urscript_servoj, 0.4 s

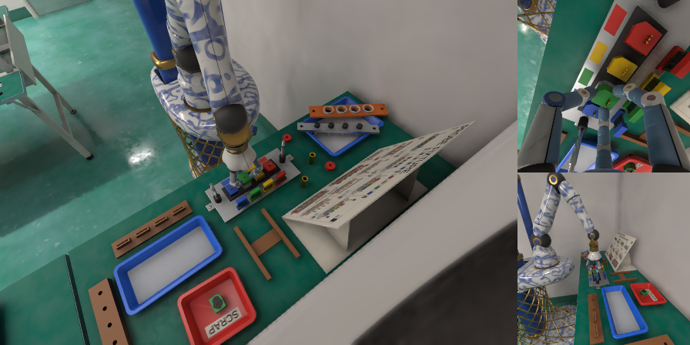R joints 4 21 -7 132 6 27 -16, 388 -56 56, -1 1 -100, 100 1 -1, 29, tips 0 -21 145, 21 12 146, -20 12 146. Torso joints 519. Base. Camera 746 -204 678, -46 26 -85, 57 82 -5
servoj([0.0653, 0.3740, -0.1203, 2.3019, 0.1079, 0.4773, -0.2795])
rq_move(203)
set_thumb([0.000, -0.021, 0.145])
set_index([0.021, 0.012, 0.146])
set_middle([-0.020, 0.012, 0.146])
set_torso([0.519])
set_base([0.000, 0.000, 0.0000])

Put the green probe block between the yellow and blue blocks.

servoj([0.0706, 0.3968, -0.1144, 2.3043, 0.1140, 0.4511, -0.2860])
rq_move(230)
set_thumb([0.000, -0.016, 0.143])
set_index([0.005, 0.007, 0.140])
set_middle([-0.004, 0.007, 0.140])
set_base([0.000, 0.000, -0.0001])
